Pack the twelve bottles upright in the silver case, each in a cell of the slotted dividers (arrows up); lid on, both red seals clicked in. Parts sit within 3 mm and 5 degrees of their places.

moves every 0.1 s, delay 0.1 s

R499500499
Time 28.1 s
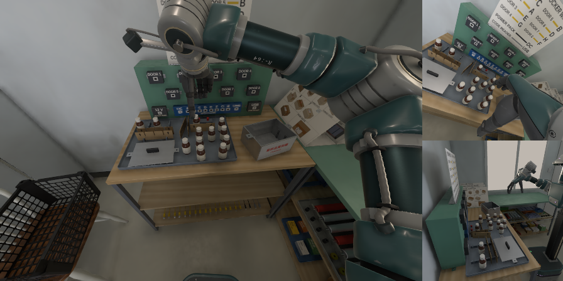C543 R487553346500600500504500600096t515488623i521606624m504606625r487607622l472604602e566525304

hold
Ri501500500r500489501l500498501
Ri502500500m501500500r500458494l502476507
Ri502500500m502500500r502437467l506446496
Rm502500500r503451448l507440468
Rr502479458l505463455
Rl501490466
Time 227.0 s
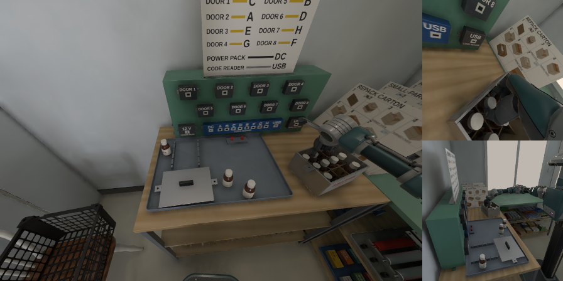C543 R613618355501600499574500567017t515524624i515569625m506544566r490542558l479541552e619567258

R499490499500499500500m500500503r500499504l500499504
R496483498500498500500m500500502r500500503
R489477496500498500500m500500502r500500502l501500502
R479476494500497500500t500496500i500504500m500500502r500499503
R465481491500496500500t500495500i500505500m500500502r500500502l500500502
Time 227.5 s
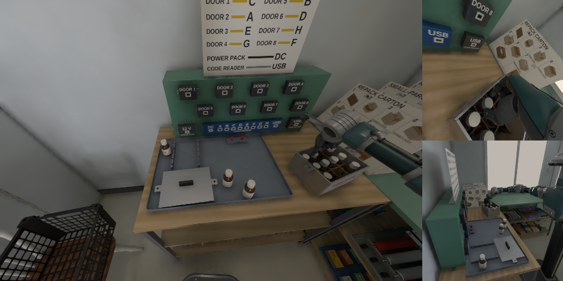C543 R610610354501600499572500569017t515524624i516570625m506542572r490541564l479539558e619565258

R453489489500495500500m500501502r500500502
R448496487500496500500m500501502r500500501
R447500486500496500500
R446501486500496500500e495502513
R446501486500496500500
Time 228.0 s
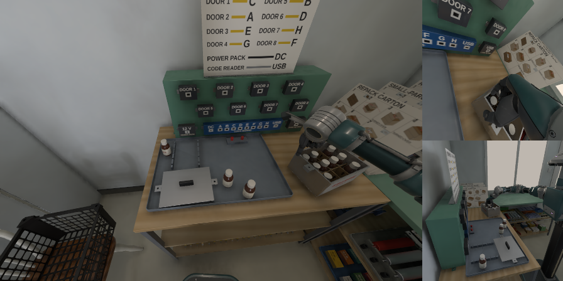C543 R585606348501600500566499575025t515519624i516575625m506543574r490540566l478539559e617566263

R446501487500496500500
R446501487499495501500
R447501486499496501500
R447501486500496500500e480506529
R446501486500496500500e477506531
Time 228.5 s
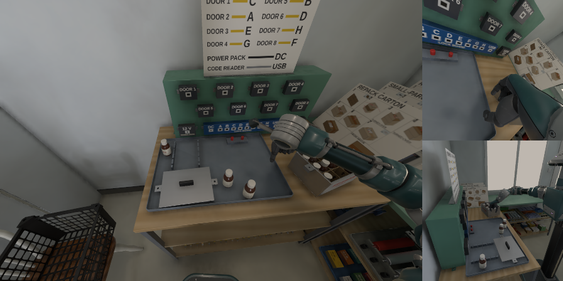C543 R556607341500600500560500580025t515519624i516575625m506544574r490540566l478539559e609570277

R446500486500496500500e474505532
R446501486499496501500e472494533
R447500487500496501500e471482533
R451500487500496500500e471475531
R458500488500496500500e471473526
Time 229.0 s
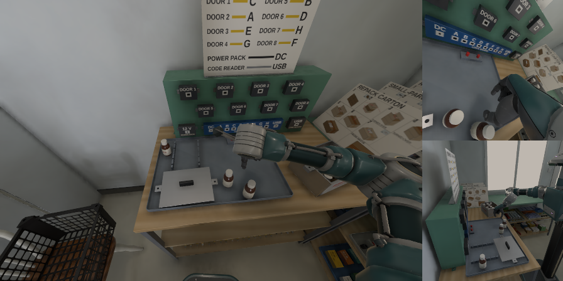C543 R528608334500600500554500584025t515519624i516575625m506544574r490540566l478539559e593565295

R470500492e478476518
R481500495e485482511
R490499497499499501500e493488505
R495499498e497491501
R498500499500499500500
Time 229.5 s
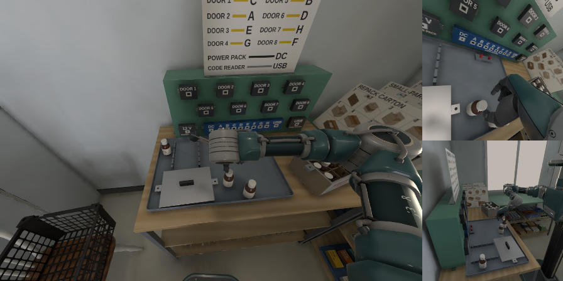C543 R516608331500600500551500586025t515519624i516575625m506544574r490540566l478539559e586556301

hold
R499499499
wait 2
R499501499
R499507499
R499513498e499493500
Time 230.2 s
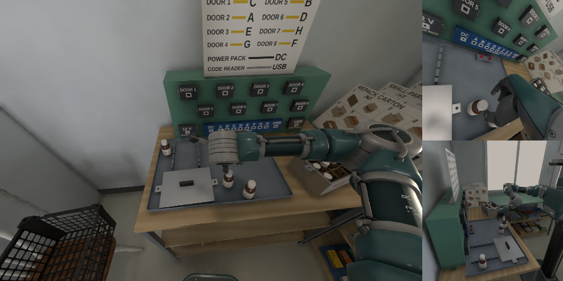C543 R516609331500600500551500586025t515519624i516575625m506544574r490540566l478539559e586556301

R500517498e500494500
R500517499t500503500i500498500e499503500
R499516499t500505500i500496500
R499513499i500496500
R499507499t500504500i500496500
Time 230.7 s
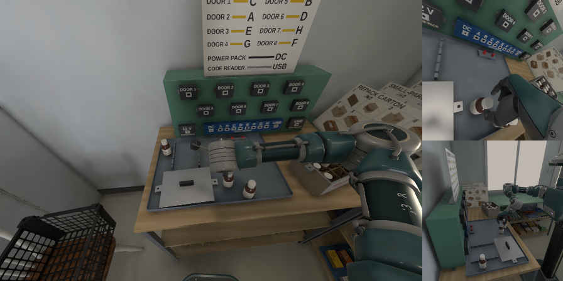C543 R516617331500600500551500586020t515523624i516572625m506544574r490540566l478539559e585557302

R499502499t500503500i500496500
Rt500503500i500496500
Rt500504500i500495500
Ri500495500
Rt499500500i500499500
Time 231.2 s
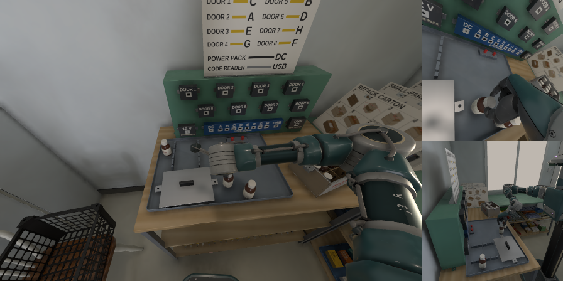C543 R516619331500600500551500586013t515527624i516567626m506544574r490540566l478539559e585557302

Rt500507498i500492498m500500499r500500499
Rt501516496i502484495m500500497r500500497l501500498
Rt502521493i503479492
R499500499i503480493m500500497r500500497l501501497
Rt502521493i503479493m500500497r500500497
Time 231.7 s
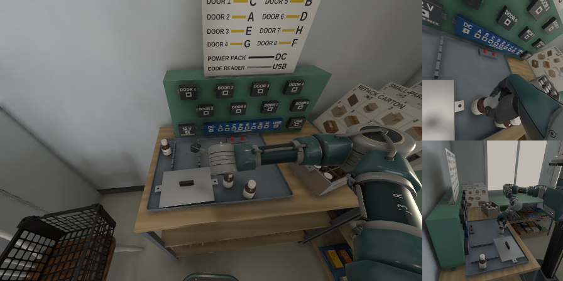C543 R516619331500600500551500586011t515529624i515565625m506544571r490540563l479540557e585557302

Rm500500497r500500497l500500498
Rm500500497r500500497l500500498
hold
R500495499m500500497r500501497l500501498
R499487499500501500500
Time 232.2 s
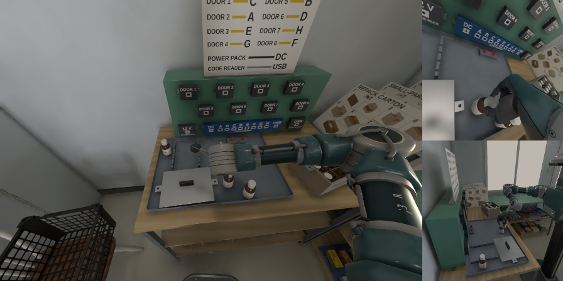C543 R516618330500600500551500586011t515529624i515565625m507544567r490541559l479541554e585557302

R500474500500502500500m500500497r500501498l500501498e500483499
R501461500500503500500e502467497
R509454502501503500500m500501498r499501498l500501498e507465491
R519454504500503500500e517464482
R531460507500504500500e523468475
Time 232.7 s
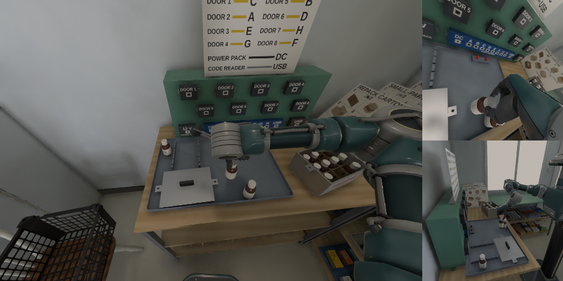C543 R521599332500600500555500583011t515529624i515565625m507545563r490542556l478542551e589542297

R540469510500505500500e529481471
R545478511500504500500e531494469
R548485512500504499500
R550491512500504499500
R550495512500503500500
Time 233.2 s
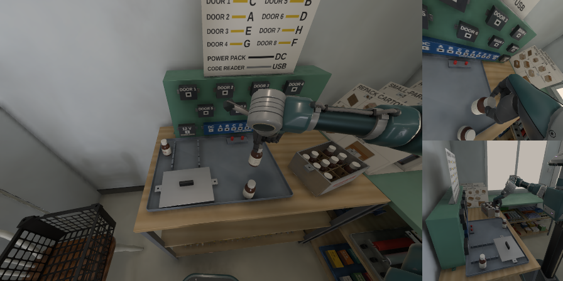C543 R546588338500600500562500579011t515529624i515565625m507545563r490542556l478542551e605538281

R551498512500503500500
R551499512500503499500e520508471
R550500512500503499500e517510474
R550499513501503499500
R551500512501503500500
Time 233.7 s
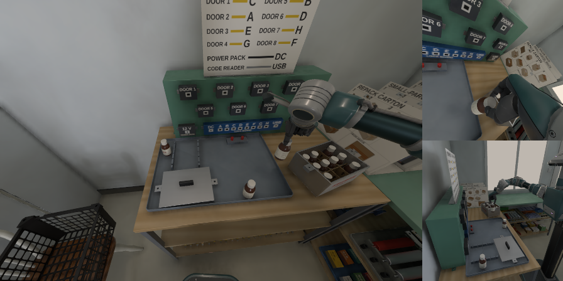C543 R574587346500600499566500575011t515529624i515565625m507545563r490542556l478542551e615544266

R551499512501503500500
R551500512500504499500
R550499512500504499500
R550499512501503500500e504502490
R551499512501503500500e503501492
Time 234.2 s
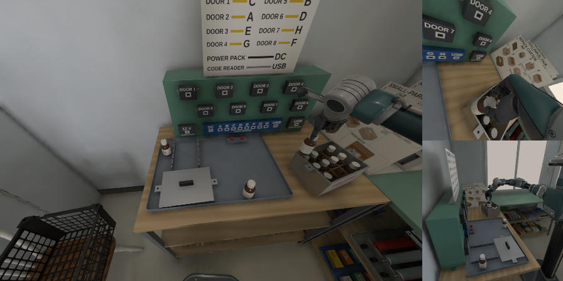C543 R602588353500600499570501571011t515529624i515565625m507545563r490542556l478542551e619547259

R549499511501503499500e501502498
R544499511501503499500e500502501
R535498509e499501504
R523498505501502499500e499500503
R511499502
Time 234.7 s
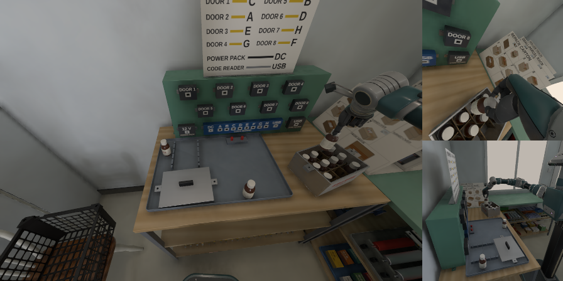C543 R624588359500600500574500568011t515529624i515565625m507545563r490542556l478542551e618548259

R504498501
R501498500
R499499499500500500500
hold
hold
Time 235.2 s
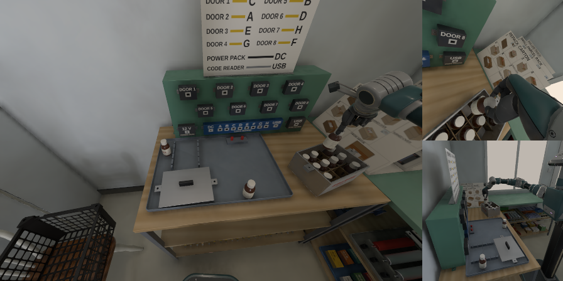C543 R626588359500600500574500568011t515529624i515565625m507545563r490542556l478542551e618548259

hold
R499498499
hold
Rt501521494r500501500
hold
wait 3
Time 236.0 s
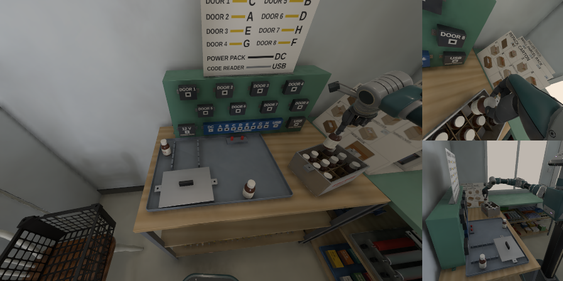C543 R626588359500600500574500567011t514529624i515565625m507545563r490543556l478542551e618548259

hold
hold
R498498499
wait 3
R498506499
R498515499
R499523499
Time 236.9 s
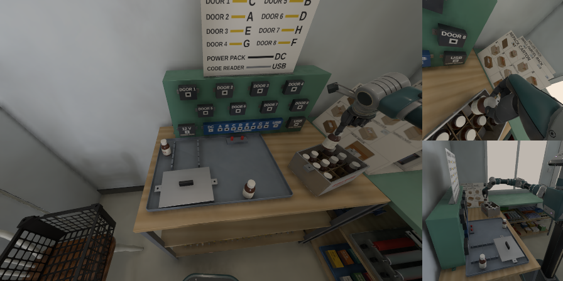C543 R626591359500600500574500567011t514529624i515565625m507545563r490543556l478542551e619549259

R499528499
R499531499
R499531499500500500500
R499530499
R499528498
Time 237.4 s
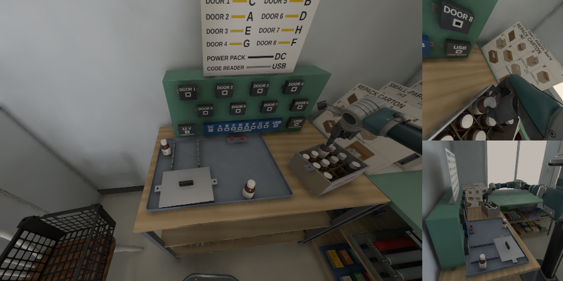C543 R626608360500600500574500568011t514529624i515565625m507545563r490543556l478542551e619553259

R498522498e499503503
R499516499
R499510499
R499509498
R499505499
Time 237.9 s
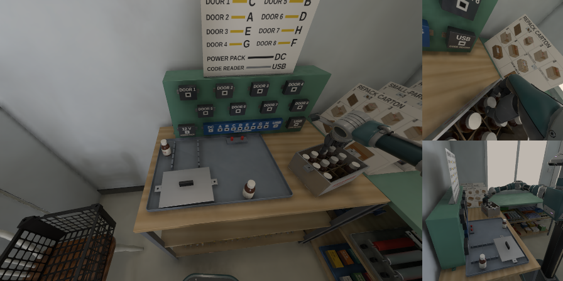C543 R625617359500600500574500568011t514529624i515565625m507545563r490543556l478542551e619555260

hold
hold
hold
hold
R499499499
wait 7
Rt502515496i503485496
Rt501504499i501496499
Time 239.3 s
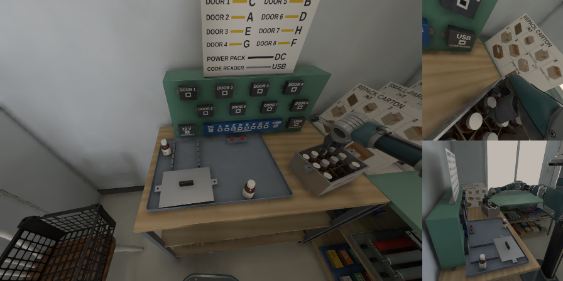C543 R626617360500600500574500568011t514529624i515565625m507545563r490543556l478542551e619555260

Rt500499500i500501500
Rt500499500
Rt500498500i500501500
Rt500498500i500502500
Rt500497500i500503500
Rm500500501
Ri500501500m500499505r500497503l500499501
Rt501499500m500500506r500498506l500499504
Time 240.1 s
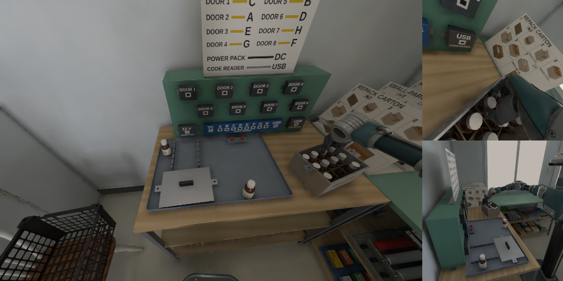C543 R626617360500600500574500568018t514524624i515570626m507544565r490542556l478542551e618555260

Rm500500506r500499505l501498507
Rm500500506r500500503
R499497499m500500502r500500502l500500502
R498490499m499500502r500500502l500500502
R496482498m499500502r500500502
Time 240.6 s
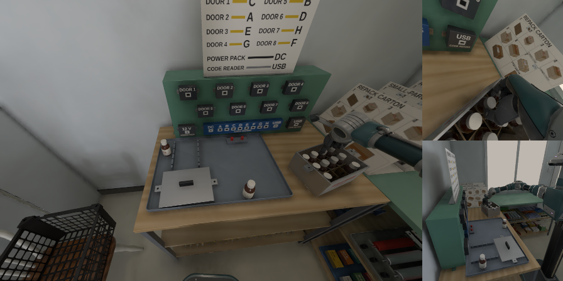C543 R625616360500600500574500567019t515524624i515570626m507544572r490540563l478540557e619555260

R489477495500499500500r500500502
R480477490t500497500i500503500r500500502l501499501
R468483485500499500500t500496500i500504500m500500501r500500502
R458491480500499500500
R452496479500498500500t500498500
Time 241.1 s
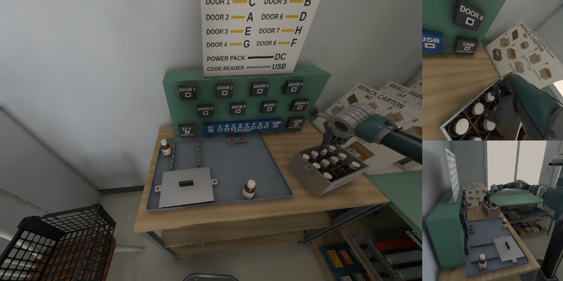C543 R612607354500600500573500569024t515520624i515574626m506544574r490540566l479539560e620553256

R451499478
R450501477499499500500e499497502
R450501477499499500500e499496504
R450501478e497497509
R450502478500499501500e496497511
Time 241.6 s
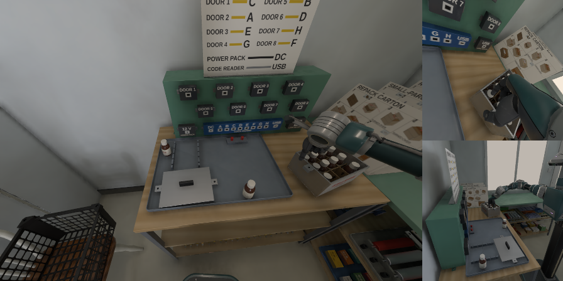C543 R586607342501600500571499570024t515520624i515574626m506544574r490540566l479539560e620552258

R450501478500498500500e494499516
R450500477499498500500e492500520
R450501477e488497525
R450501478e485496529
R450500478500499500500e484497531
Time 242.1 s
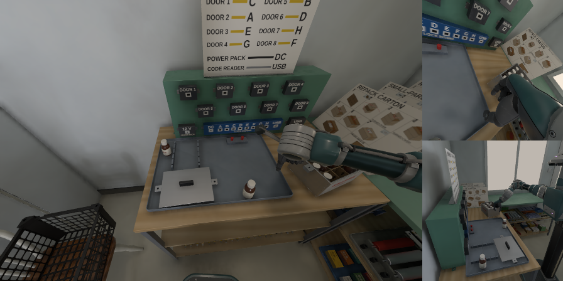C543 R560607330500600500570499572024t515520624i515574626m506544574r490540566l479539560e614550270

R451501477500498500500e480497533
R455501479
R460501482499499500500
R471500487e479493523
R482500491e487487513
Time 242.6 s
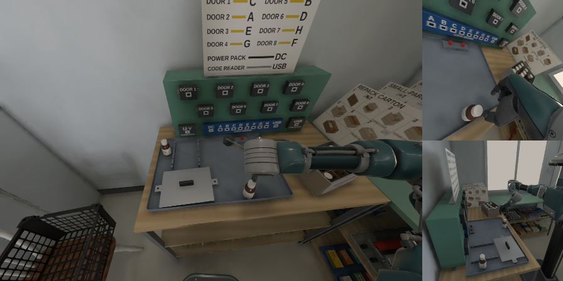C543 R539608320501600500568499573025t515520624i515574626m506544574r490540566l479539560e602549287

R490499495e493488506
R495500497e497490502
hold
hold
hold
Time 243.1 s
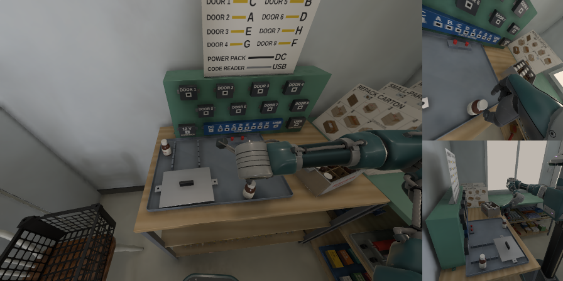C543 R536608319500600500568500573025t515520624i515574626m506544574r490540566l479539560e599544289

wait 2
R499506499
R500513499
R500518499500499500500
R500519499t500503500i499496500
R499516499501500500500t500506500i499494500
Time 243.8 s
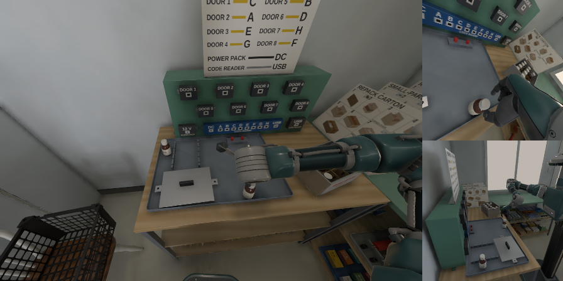C543 R537614319500600500567500574024t515520624i515574626m506544574r490540566l479539560e599549290

R499513498i500494500
R499507499t500505500i500493500
R499502499t500504500i500493500
Rt500504500i500493500
Ri501494498
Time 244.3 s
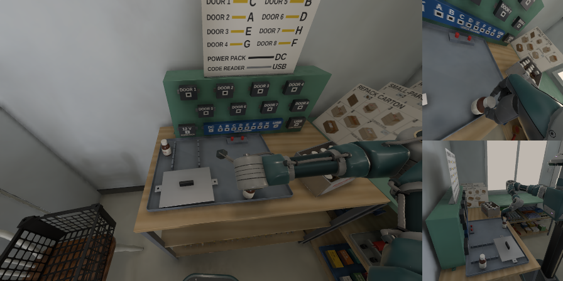C543 R537619319500600500568500574014t515526625i515566626m506544574r490540566l479539560e599551291

Rt501512497i502487496m500500498r500500498l500500498
Rt502520494i503480493m500500497r500500497
R499498499t502523492i503479492m500500497r500500497l501500497
R499491499t502523492i504478492m500500497r500500497
R499480500t502522493m500500497r500500497l501501497
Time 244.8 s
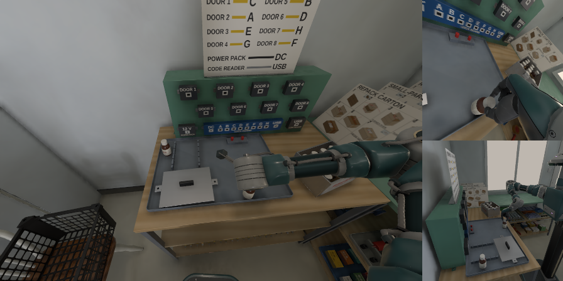C543 R537619318500600500568500574011t515528624i515564625m506544571r490540563l479539557e599550290

R500468500500501500500m500500497r500500497e505481493
R503458499m500500497r500500497l500500498e506469488
R513454501500501500500m500500497r500501497l500500498e513466477
R523456502500501500500e522476467
R534464504500502500500m500500497r500501498l500501498e529491460
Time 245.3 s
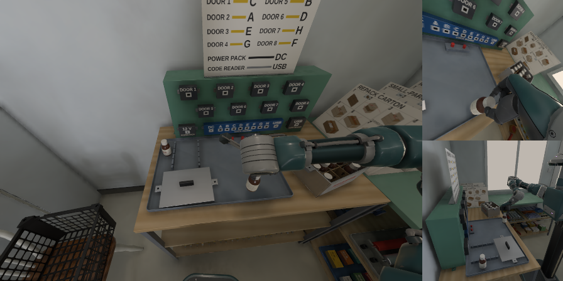C543 R541599319500600501569499573012t515528624i516564626m506544567r490541558l479540553e605537281

R542473505e531501455
R547481506500501500500
R549487506500501500500m500501498r500501499l500501499
R550492506
R550496506500502499500
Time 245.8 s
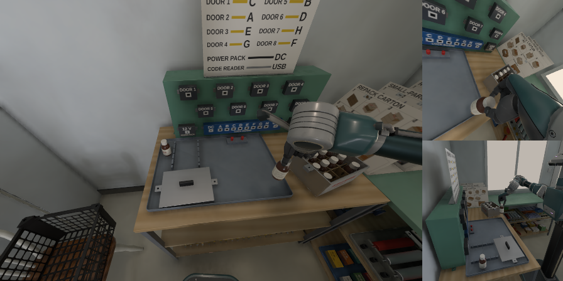C543 R565588323499600500570500571012t515528624i516564626m506545563r490542556l478541551e619542257

R550499505r499501499
R551500505
R551500505501501500500
R551499506
R551499506500501499500
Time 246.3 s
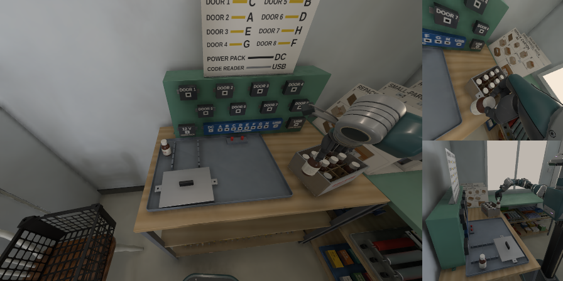C543 R593587327499600500572500569012t515528624i516564626m506545563r490543556l478542551e623552240

R550500506500502499500
R546500505
R541499504
R529498503
R517499502
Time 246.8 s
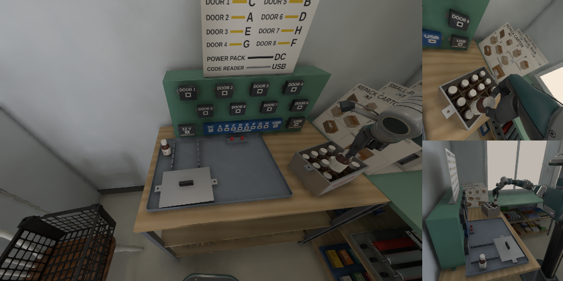C543 R619587330500600500573500568012t515528624i516564626m506545563r490543556l478542551e624555234

R507499500
R503499499
hold
hold
R498498499500501500500
